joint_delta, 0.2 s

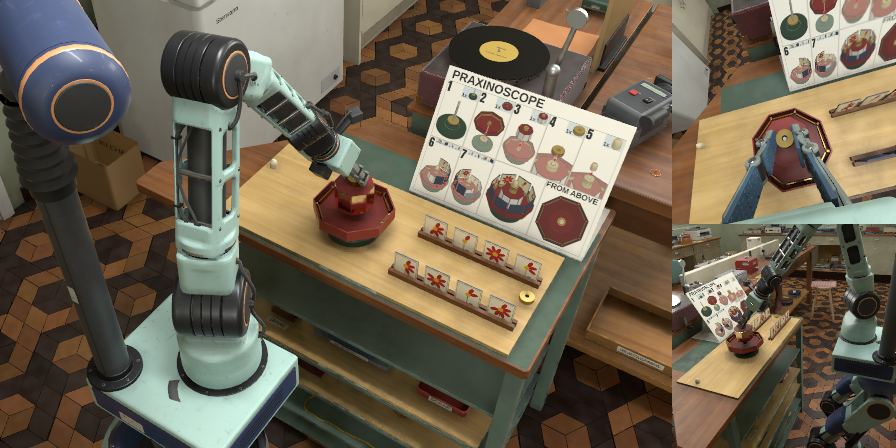R joints -29 11 -21 132 -47 4 -123, 532 48 970, 59 -2 -81, -3 -100 1, 27. Torso joints 327. Base. Camera -506 -549 1996, 61 38 -70, 53 -85 0

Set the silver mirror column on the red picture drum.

R457514453503483483524473 B500500500
